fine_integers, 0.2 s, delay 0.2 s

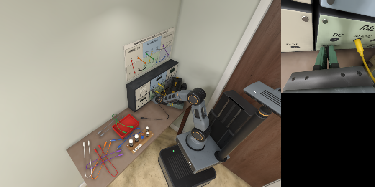R 250 -497 65, 13 -83 -55, -83 -40 40, 11. Base. Camera 689 394 1039, -24 -69 -68, -95 31 1
25037,-49675,6501,20074,-9863,6984,1065,0,0,0

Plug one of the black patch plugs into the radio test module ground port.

25650,-50941,6586,19953,-9752,7130,0,8,-1,-3
